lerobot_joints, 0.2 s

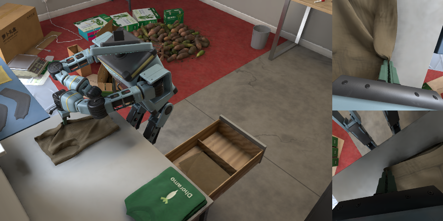R joints 105 19 -104 129 85 -78 -52, 243 -41 205, -24 1 -97, 32 95 -7, 3. L joints 109 -11 -100 67 81 -78 73, 484 -137 209, 9 -1 -100, -13 -99 0, 3. Torso joints 412. Base. Camera 913 1280 1558, -50 -54 -68, -75 66 2
{"right_j1.pos": 105.2, "right_j2.pos": 19.4, "right_j3.pos": -103.5, "right_j4.pos": 128.6, "right_j5.pos": 84.6, "right_j6.pos": -78.0, "right_j7.pos": -51.6, "right_grip.pos": 3, "left_j1.pos": 108.5, "left_j2.pos": -11.4, "left_j3.pos": -99.6, "left_j4.pos": 66.7, "left_j5.pos": 81.3, "left_j6.pos": -77.9, "left_j7.pos": 72.7, "left_grip.pos": 3, "t1.pos": 412.5, "forward.pos": 0.0, "left.pos": 0.0, "turn_left.pos": 0.0}

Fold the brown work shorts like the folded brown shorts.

{"right_j1.pos": 105.2, "right_j2.pos": 19.4, "right_j3.pos": -103.5, "right_j4.pos": 128.6, "right_j5.pos": 84.6, "right_j6.pos": -78.0, "right_j7.pos": -51.7, "right_grip.pos": 0, "left_j1.pos": 108.3, "left_j2.pos": -11.5, "left_j3.pos": -99.7, "left_j4.pos": 66.6, "left_j5.pos": 81.0, "left_j6.pos": -77.5, "left_j7.pos": 72.6, "left_grip.pos": 0, "t1.pos": 412.5, "forward.pos": 0.0, "left.pos": 0.1, "turn_left.pos": 0.0}
